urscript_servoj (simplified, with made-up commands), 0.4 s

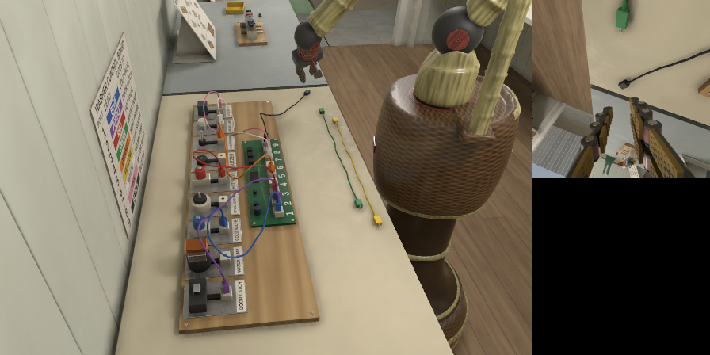R joints 9 -29 96 74 -62 49 96, 443 -248 121, 4 -68 -74, 85 40 -33, 27. Torso joints 286. Base. Camera 358 1230 807, 12 -78 -62, -99 -15 -1
servoj([0.1522, -0.5126, 1.6773, 1.2955, -1.0782, 0.8508, 1.6767])
rq_move(203)
set_torso([0.286])
set_base([0.000, 0.000, 0.0000])

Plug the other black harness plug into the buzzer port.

servoj([0.2971, -0.3920, 1.6823, 1.1115, -0.8977, 0.8527, 1.9770])
set_base([0.000, 0.000, 0.0001])
